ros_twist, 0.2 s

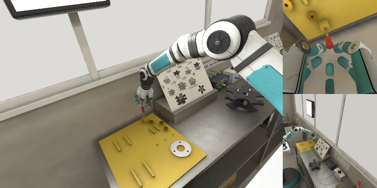R 790 78 1002, 38 4 -92, 89 24 38, 33, tips 0 -25 147, 24 -8 146, 15 20 146, -14 20 146, -24 -8 146. Base. Camera 105 424 1489, 78 -39 -48, -52 -84 -16

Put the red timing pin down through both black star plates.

twist: {linear: {x: 0.013, y: 0.012, z: -0.004}, angular: {x: -0.02, y: 0.00, z: 0.05}}
gripper: {position: 0.034}
thumb: {thumb_x: 0.000, thumb_y: 0.000, thumb_z: 0.000}
index: {index_x: 0.000, index_y: 0.000, index_z: 0.000}
middle: {middle_x: 0.000, middle_y: 0.000, middle_z: 0.000}
ring: {ring_x: 0.000, ring_y: 0.000, ring_z: 0.000}
little: {little_x: 0.000, little_y: 0.000, little_z: 0.000}
cmd_vel: {linear: {x: 0.000, y: 0.000}, angular: {z: 0.00}}
